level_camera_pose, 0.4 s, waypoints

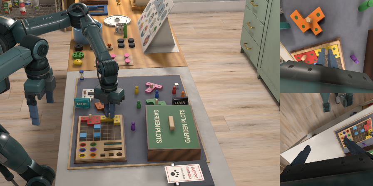R -289 710 1052, 0 100 0, 16 0 99, 110. L -115 953 1381, 0 100 -1, 91 0 -43, 11. Base. Camera 993, 0 53 85, 100 0 0
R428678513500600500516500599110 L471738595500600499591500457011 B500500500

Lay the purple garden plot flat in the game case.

L471738595499600500591500457026
